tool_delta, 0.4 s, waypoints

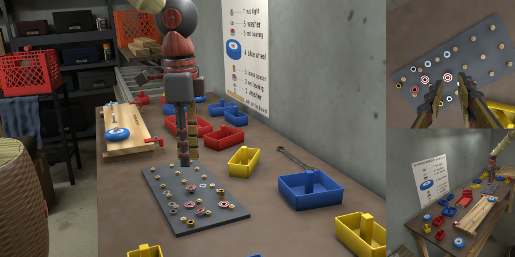R -36 288 704, -1 100 1, 14 -1 99, 27. Base. Camera 387, -2 31 95, 100 7 0

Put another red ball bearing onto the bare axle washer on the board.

R494492557502499498500
